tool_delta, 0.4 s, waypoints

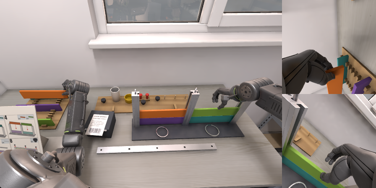R 352 453 441, -1 100 4, -2 -4 100, 28, tips 13 19 104, 20 59 105, 5 60 105, -9 34 55, -18 32 50. L -417 491 562, -84 54 -2, 3 0 -100, 3, tips 12 -32 104, 18 -47 105, 5 -47 105, -8 -35 47, -18 -35 42. Base. Head 32 41. Camera 603, 0 66 75, 100 0 0

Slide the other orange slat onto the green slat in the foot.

R515475379493482457501t500500500i500500500m500500500r500500500l500500499 L469526375528456512498t506462476i498520490m499521487r500500500l500500500 B500500500
